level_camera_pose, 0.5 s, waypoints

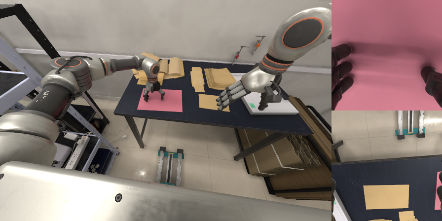R 277 308 268, 0 100 0, -99 0 13, 126, tips 0 -75 145, 23 74 147, 0 74 147, -23 74 147. L -78 551 540, -1 100 0, 100 1 -6, 86, tips 0 53 145, 23 -51 147, 0 -51 147, -23 -51 147. Camera 1319, 0 79 62, 100 0 0
R569577317500600500401500513126t500500500i500500500m500500500r500500500 L481638385499600500600501494086t500500500i500500500m500500500r500500500

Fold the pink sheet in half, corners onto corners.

L480641385500600500600500494072t500497500i500506499m500505500r500505499
